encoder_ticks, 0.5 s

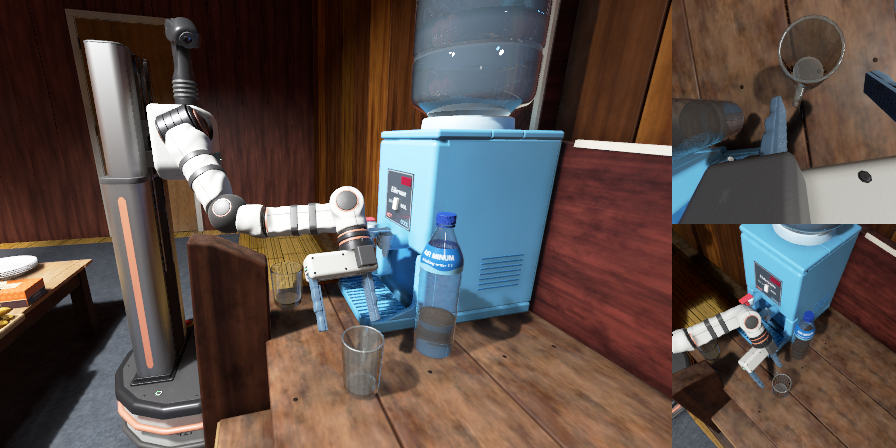R joints 25 37 67 -1 -82 70, 443 -569 684, 7 -58 -81, -99 -13 0, 84. Torso joints 580. Camera 279 -1022 982, 21 94 -27, 98 -21 1
2331,2467,2810,2042,1110,2840,84,580

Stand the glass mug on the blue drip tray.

2444,2446,2497,1928,1352,2844,74,580
